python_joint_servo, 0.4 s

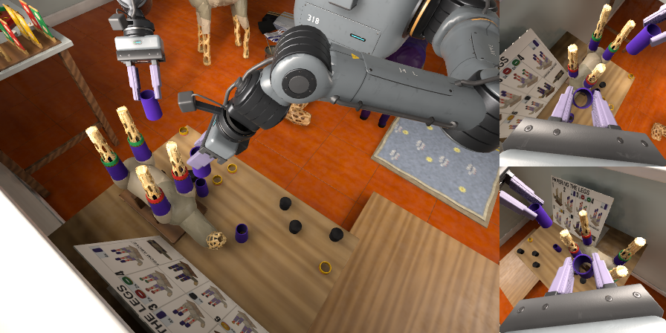R joints 96 69 -85 114 -54 5 -86, 554 -232 392, 49 51 -71, 72 -70 0, 36. L joints 95 23 -82 84 -66 5 -90, 597 -27 383, 25 -51 -82, -90 -44 0, 36. Torso joints 386. Base. Camera 810 251 838, -46 -32 -83, -62 79 3
right.servo_j([1.677, 1.197, -1.481, 1.985, -0.941, 0.094, -1.505])
right.gripper.move(0.036)
left.servo_j([1.663, 0.395, -1.425, 1.465, -1.151, 0.083, -1.570])
left.gripper.move(0.036)
torso.move(0.386)
base.move(0.000, 0.000, 0.000)

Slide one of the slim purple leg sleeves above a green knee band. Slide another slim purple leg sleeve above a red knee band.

right.servo_j([1.725, 1.181, -1.474, 1.774, -1.008, 0.223, -1.642])
right.gripper.move(0.034)
left.servo_j([1.734, 0.184, -1.425, 1.288, -1.174, 0.101, -1.526])
left.gripper.move(0.033)
